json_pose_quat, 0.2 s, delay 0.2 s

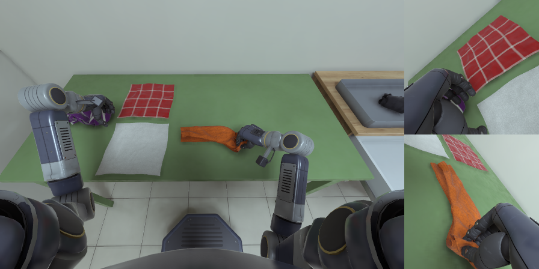R 436 -161 842, 15 13 -98, 74 64 20, 0, tips 15 37 124, 21 53 126, 1 50 126, -13 47 122, -28 49 110. L 508 374 932, 0 0 -100, -100 0 0, 52, tips 15 -14 124, 21 -80 125, 4 -80 125, -13 -81 122, -27 -83 109. Base. Head 0 56. Camera 103 1 1411, 56 0 -83, 0 -100 0
{"right": {"position": [0.436, -0.161, 0.842], "rotation": [0.042, 0.412, 0.906, 0.089], "gripper": 0.000, "thumb": [0.015, 0.037, 0.124], "index": [0.021, 0.053, 0.126], "middle": [0.001, 0.050, 0.126], "ring": [-0.013, 0.047, 0.122], "little": [-0.028, 0.049, 0.110]}, "left": {"position": [0.508, 0.374, 0.932], "rotation": [0.003, 0.706, -0.708, 0.000], "gripper": 0.052, "thumb": [0.015, -0.014, 0.124], "index": [0.021, -0.080, 0.125], "middle": [0.004, -0.080, 0.125], "ring": [-0.013, -0.081, 0.122], "little": [-0.027, -0.083, 0.109]}, "base": [0.000, 0.000, 0.000], "head": [-0.001, 0.978]}

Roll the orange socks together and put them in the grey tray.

{"right": {"position": [0.445, -0.153, 0.856], "rotation": [-0.009, 0.388, 0.921, -0.030], "thumb": [0.019, 0.071, 0.107], "index": [0.019, 0.031, 0.116], "middle": [0.005, 0.038, 0.120], "ring": [-0.013, 0.048, 0.122], "little": [-0.028, 0.050, 0.110]}, "left": {"thumb": [0.015, -0.013, 0.124], "index": [0.021, -0.081, 0.124], "middle": [0.004, -0.081, 0.125], "ring": [-0.013, -0.081, 0.121]}}
